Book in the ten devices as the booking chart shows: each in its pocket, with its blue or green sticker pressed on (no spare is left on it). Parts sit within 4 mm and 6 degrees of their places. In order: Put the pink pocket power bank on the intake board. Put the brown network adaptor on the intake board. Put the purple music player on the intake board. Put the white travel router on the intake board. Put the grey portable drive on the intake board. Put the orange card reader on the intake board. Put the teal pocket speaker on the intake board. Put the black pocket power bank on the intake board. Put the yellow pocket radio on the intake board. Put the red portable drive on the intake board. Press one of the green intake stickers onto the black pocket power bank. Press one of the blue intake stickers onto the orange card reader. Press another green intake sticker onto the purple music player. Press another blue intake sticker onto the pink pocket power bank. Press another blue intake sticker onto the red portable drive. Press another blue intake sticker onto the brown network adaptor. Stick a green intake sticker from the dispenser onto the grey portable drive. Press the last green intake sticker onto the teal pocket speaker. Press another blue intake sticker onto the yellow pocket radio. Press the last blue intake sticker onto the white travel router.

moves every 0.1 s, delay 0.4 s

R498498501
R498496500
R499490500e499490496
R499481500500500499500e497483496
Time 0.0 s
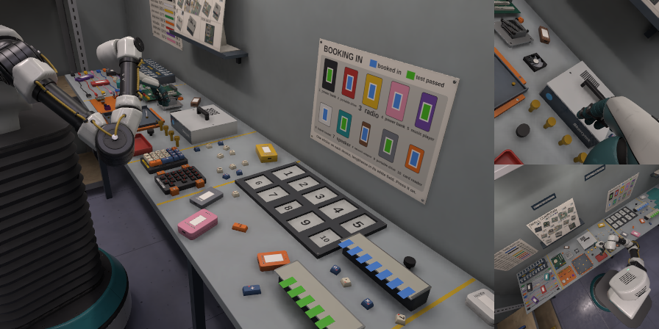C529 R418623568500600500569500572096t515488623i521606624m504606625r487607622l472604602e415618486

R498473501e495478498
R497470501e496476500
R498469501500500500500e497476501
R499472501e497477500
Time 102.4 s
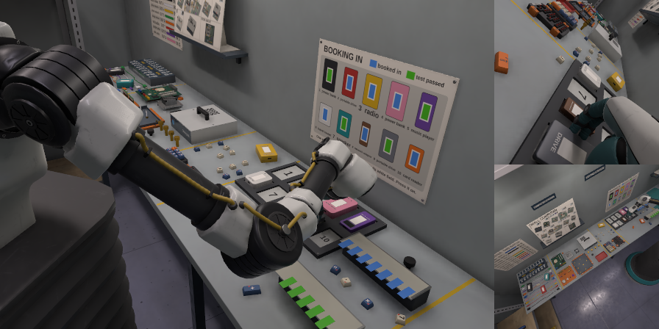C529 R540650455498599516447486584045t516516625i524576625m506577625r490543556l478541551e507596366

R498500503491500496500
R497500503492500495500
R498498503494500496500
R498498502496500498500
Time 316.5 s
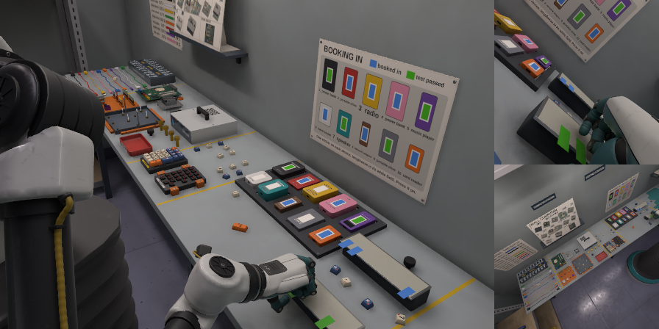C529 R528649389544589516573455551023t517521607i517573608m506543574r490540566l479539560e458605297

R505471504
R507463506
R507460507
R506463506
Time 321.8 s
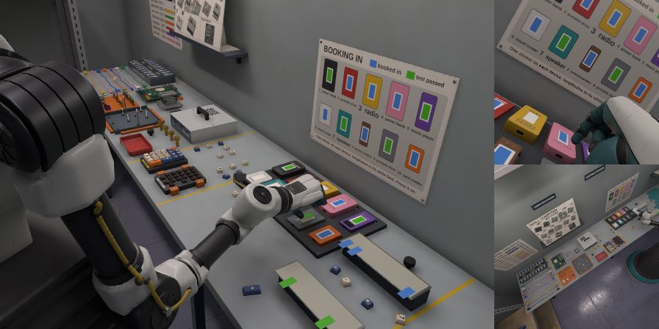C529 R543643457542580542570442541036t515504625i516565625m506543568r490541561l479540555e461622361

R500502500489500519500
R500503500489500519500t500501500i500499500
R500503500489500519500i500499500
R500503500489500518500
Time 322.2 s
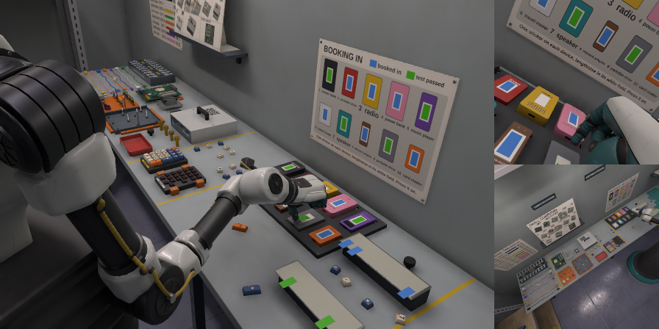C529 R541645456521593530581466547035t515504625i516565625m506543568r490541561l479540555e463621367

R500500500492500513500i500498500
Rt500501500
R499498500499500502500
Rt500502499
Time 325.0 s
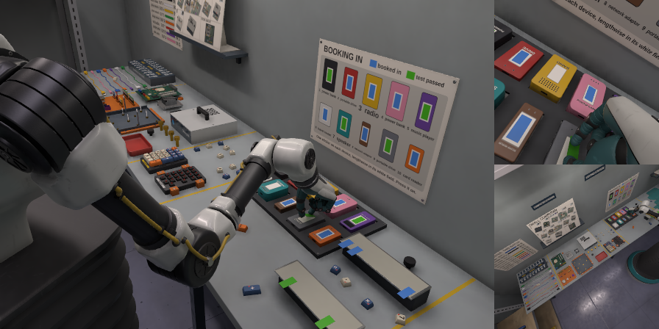C529 R540648455484598509586510550004t515534624i515564626m507544574r490540566l479539559e476614378

Rt500498500
Rt500498500
hold
hold
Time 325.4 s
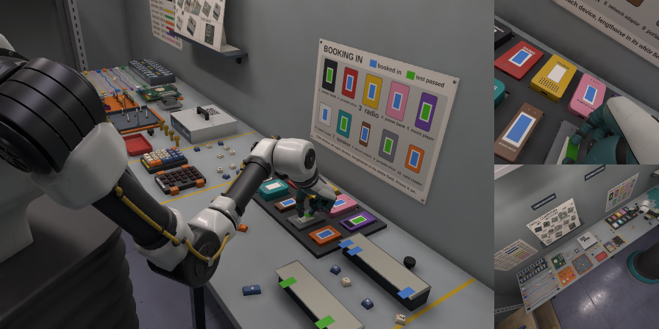C529 R540648455484598509586510550008t515531624i515564626m507544574r490540566l479539559e476614378

hold
hold
hold
hold
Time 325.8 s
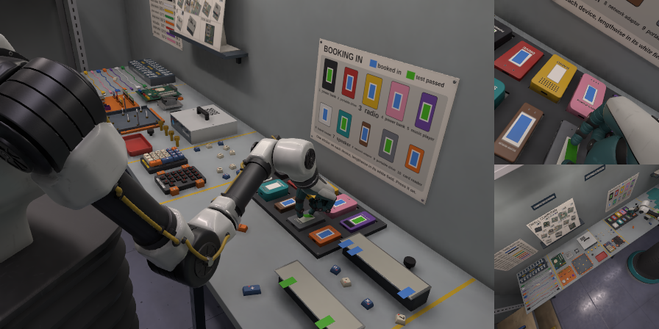C529 R540648455484598509586510550010t515529625i515564626m507544574r490540566l479539559e476614378

Rt500501500
hold
hold
hold
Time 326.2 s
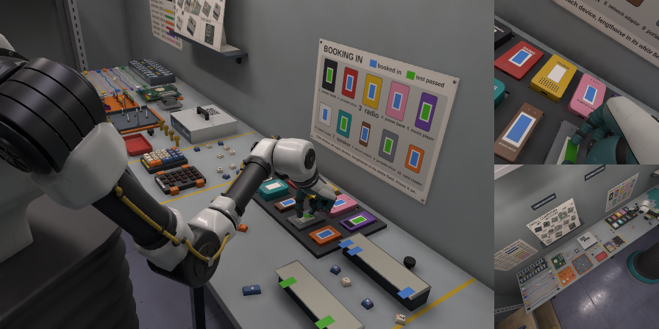C529 R540648455484598509586510550010t515529625i515564626m507544574r490540566l479539559e476614378

R499498501500503500500
R499497501500505499500
R499497501500505499500
hold
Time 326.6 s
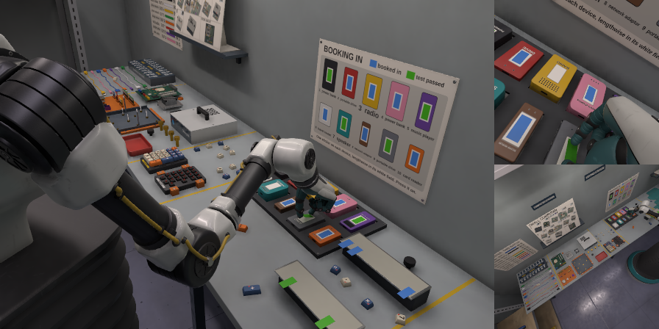C529 R540648455484598509586510550009t515529625i515564626m507544574r490540566l479539559e476614378

Rt499500499
hold
hold
hold
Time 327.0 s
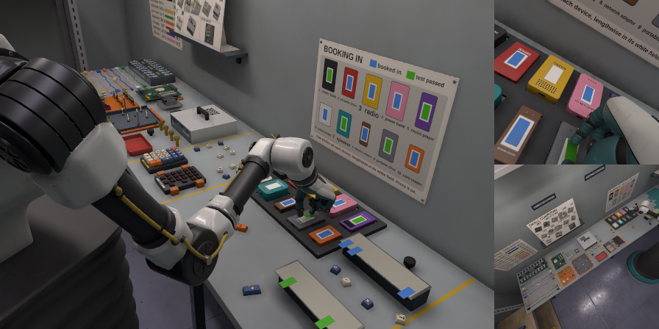C529 R540648456485598509588509546009t515530625i515564626m507544574r490540566l479539559e475614379

hold
R499498499500496500500
R499499499500494500500
R499499499500495500500t501500501
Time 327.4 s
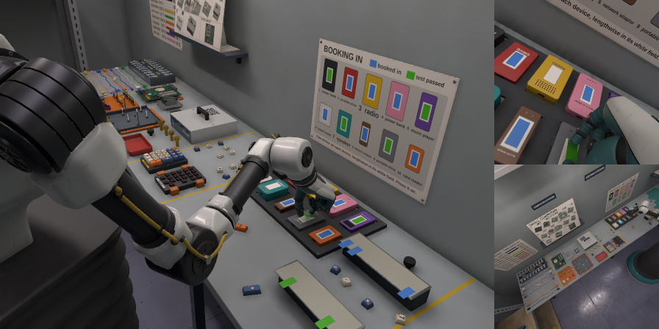C529 R540648456485598509589509545009t514530624i515564626m507544574r490540566l479539559e475614379

hold
hold
hold
hold
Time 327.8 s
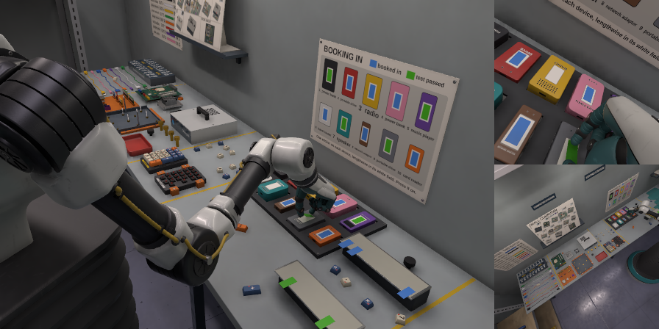C529 R540648456484598509587509549009t514530624i515564626m507544574r490540566l479539559e476614379

hold
hold
hold
R498501499
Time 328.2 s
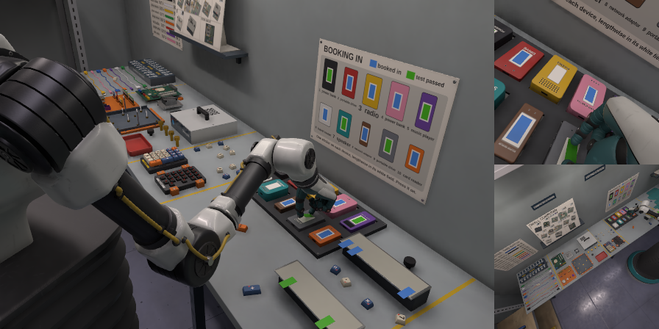C529 R540648456484598508586510551009t515530625i515564626m507544574r490540566l479539559e476614378

R498503499500500501500
R498504500497500505500
R500503500495500509500
R500504500493500512500
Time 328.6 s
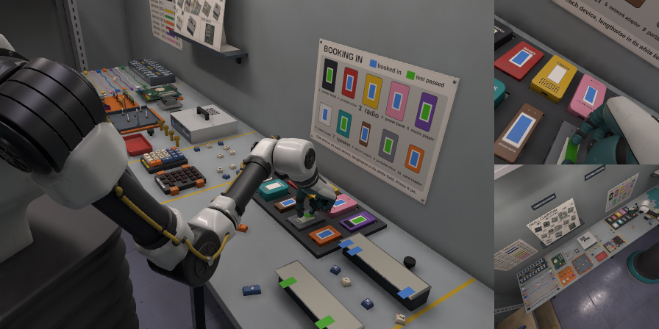C529 R540648456484598508586510551009t515530625i515564626m507544574r490540566l479539559e476614378

R500505500493500512500
R498506500494500509500i499502500
hold
R495499497i499504501
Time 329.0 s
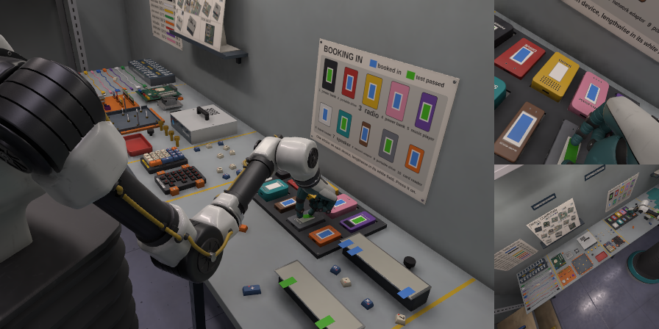C529 R540649456479598506585516550010t515529625i515564625m507544574r490540566l479539559e478612380

R493493495i499505502
R491493493
R491496493
R493504495i500499500
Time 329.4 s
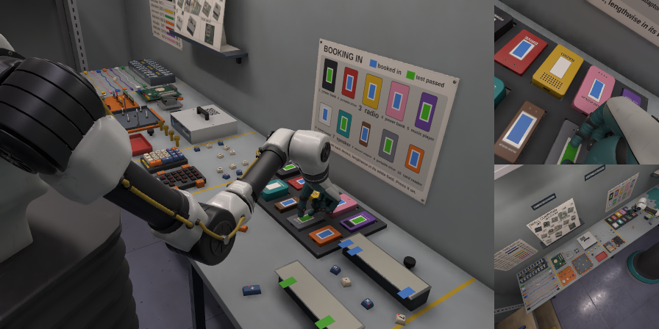C529 R541649456468595500583528549008t515529625i516561624m507544574r490540566l479539559e482608385

R496509498
R497508499
Ri500501500
R496500498
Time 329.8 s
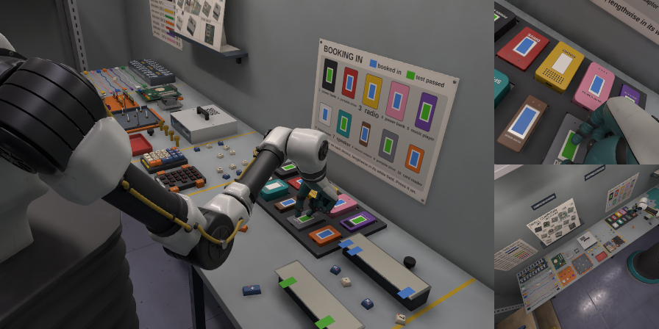C529 R538648454467595499582529548010t515529625i515566626m507544574r490540566l479539559e481609383

R496492499499500500500
R497485500500499493500
R498479502502498486500
R498478502503498481500
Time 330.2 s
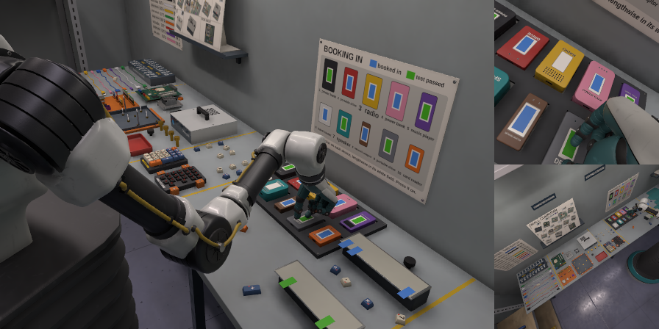C529 R538649454469595500583528549008t515529625i515562625m507543574r490540566l479539559e481610382

R498478502503499480500
R498480502503499480500
R499482502502499482500
R500488501501499488500
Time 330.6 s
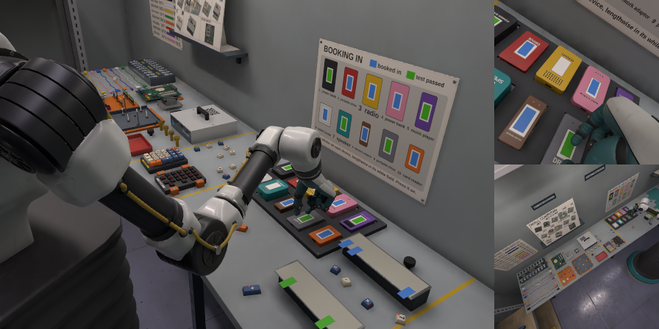C529 R538645454477597500584520550009t515529625i515564625m507543574r490540566l479539559e478611382

hold
R499498500
hold
hold
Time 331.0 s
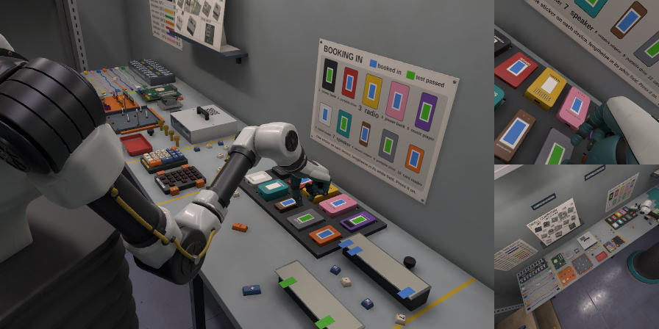C529 R539637455503600504586495551009t515529625i515564625m507543574r490540566l479539559e469615381

hold
hold
R498497500
hold
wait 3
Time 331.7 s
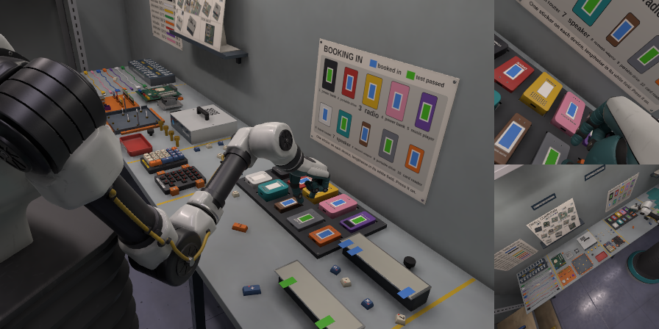C529 R539636455507600504585492552009t515529625i515564625m507543574r490540566l479539559e468615381

Rt499496501i499506501
Rt499483502i499517502
Rt500473501i499529501
Rt501465498i499532498
Rt501474497i501519498
Ri501513497
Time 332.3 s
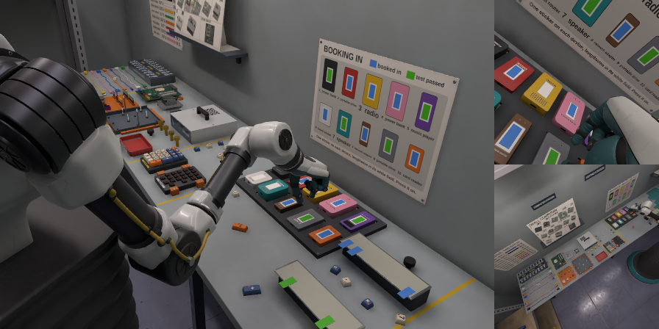C529 R539636455507600504585492552013t515527625i515567626m507544574r490540566l479539559e468615381

Rt500494498
hold
R498498497501500499500t499505501i500494501
R493498483501500497500t499515501i500488501
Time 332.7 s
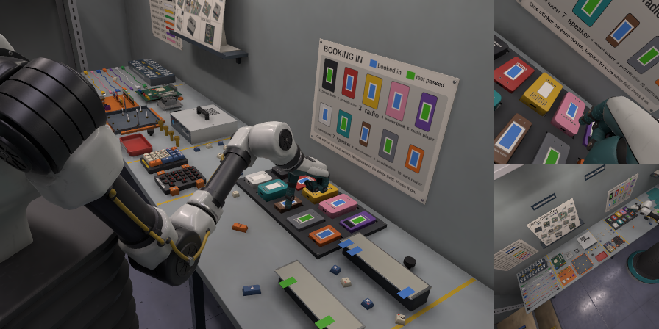C529 R539636455507600504585492552065t515491624i514600625m506543574r490540566l479539559e468615381

R488499467502500494500t500516498i500488500
R483499452502499492500t500512495
R480499444503499490500t500510489i500492488
R479499441503499489500t501511485i501488482
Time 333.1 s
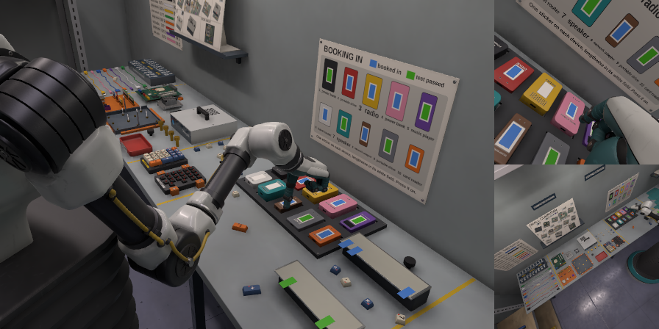C529 R539636454508600505585491552065t515491624i515599626m506543574r490540566l479539559e467616381

R480500441503500490500t501512487i501490484
R480500442502500490500t500505495i501495496
R480500441502499490500t500503498i500500503m500500498r500501499l500500499
R479500441503499489500t500502499i500497499m499500500r500501500l500500501
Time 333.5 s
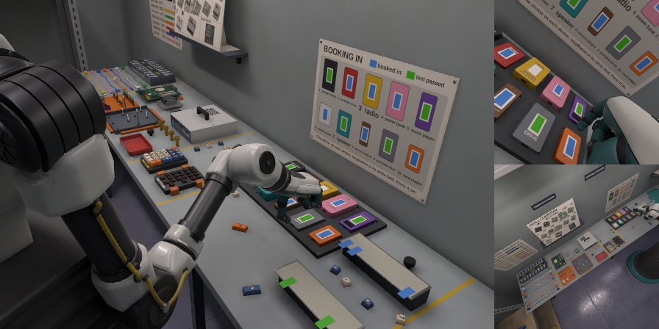C529 R533636435519598508583479552039t515510617i515584620m506543574r490540566l479539559e460622363

R480500442503499490500i500498497
R482500450502500491500i500499497m500500501r500500501
R486500461501500493500i500498499
R491501478501500496500i501496499m501500499r500500499l501500498
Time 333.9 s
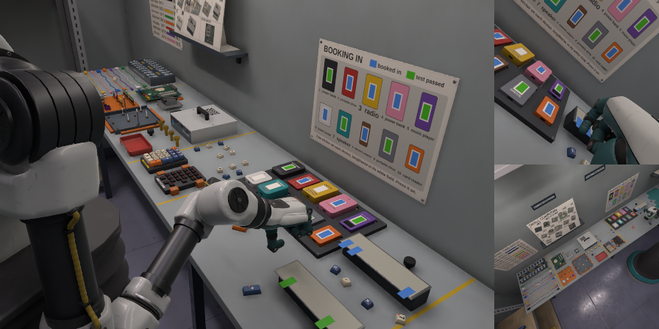C529 R526636412533594512578466552028t516518608i516577611m506544573r490540565l478539559e450623333

Ri500498500m500500501r499500500l501500500
Rt500502499i500498499m500500499r500500499l500500499
R500499502t501500500i500501500m500500501r500500501l500500501
hold
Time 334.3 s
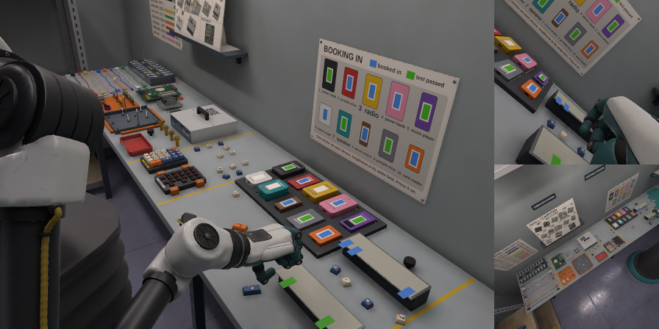C529 R520636393543589516574455551024t516520607i516574608m506543574r490541566l478539560e447610303

R500504501
R502514503
R503520504
R504522505
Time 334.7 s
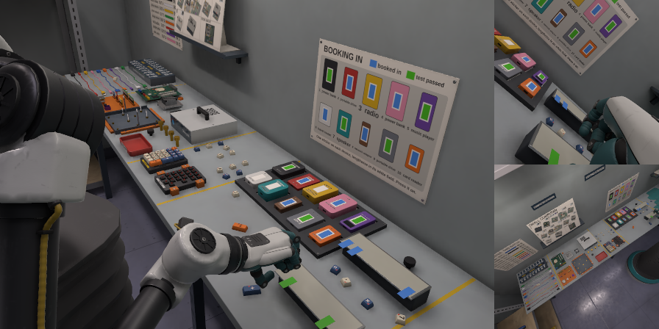C529 R520636392544588516573455550022t516521606i517572607m506543574r490541566l479539560e448608300

R503520505
R503518504
R504513504
R508507506
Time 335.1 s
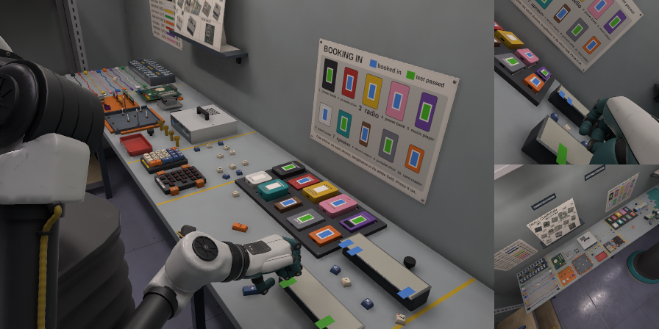C529 R521642393544589516574455550023t517520606i517573607m506543575r490541566l479539560e447609301

R509502507
R506499505
R502495502
R499490501
